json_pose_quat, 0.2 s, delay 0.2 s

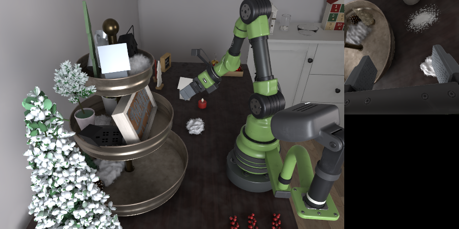R 224 -187 966, 74 -7 -67, -29 -93 -22, 94. Camera 204 700 1468, 8 -82 -57, -100 -9 -1
{"arm": {"position": [0.224, -0.187, 0.966], "rotation": [0.041, -0.895, 0.182, -0.404], "gripper": 0.094}}

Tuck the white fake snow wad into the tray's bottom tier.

{"arm": {"position": [0.219, -0.216, 0.894], "rotation": [-0.022, -0.888, 0.204, -0.412]}}
